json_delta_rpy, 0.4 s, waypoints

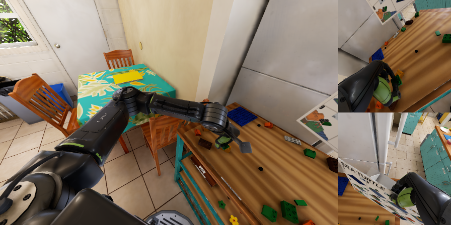R 478 -501 1288, 7 41 -91, 54 -78 -32, 0, tips 16 40 124, 21 53 125, 4 53 125, -12 52 121, -27 50 109. L 434 -72 944, 0 0 -100, -76 65 -1, 8, tips 18 -30 106, 18 -62 108, 6 -44 66, -10 -42 59, -22 -41 53. Base. Head 24 41. Camera 100 31 1361, 69 30 -66, 40 -92 0

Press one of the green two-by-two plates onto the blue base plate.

{"right": {"position": {"x": 0.0, "y": 0.3, "z": 0.7}, "thumb": {"thumb_x": 2.8, "thumb_y": 18.7, "thumb_z": -7.9}, "index": {"index_x": -1.2, "index_y": -14.3, "index_z": -6.7}, "middle": {"middle_x": 0.1, "middle_y": -2.8, "middle_z": -1.3}, "ring": {"ring_x": 0.6, "ring_y": -2.5, "ring_z": -0.9}, "little": {"little_x": 0.7, "little_y": -0.3, "little_z": -0.6}}, "left": {"position": {"x": -0.6, "y": 0.4, "z": 11.9}, "rotation": {"roll": 0.1, "pitch": 0.1, "yaw": 0.0}, "grip": 0.06, "thumb": {"thumb_x": -0.1, "thumb_y": -0.9, "thumb_z": -1.0}, "index": {"index_x": 0.2, "index_y": 3.8, "index_z": -1.9}, "middle": {"middle_x": 0.0, "middle_y": 0.7, "middle_z": 1.7}, "ring": {"ring_x": 0.1, "ring_y": -0.4, "ring_z": 0.3}, "little": {"little_x": 0.3, "little_y": 0.1, "little_z": 0.4}}, "base": {"forward": 0.1, "left": 0.0, "turn_left": 0.0}}
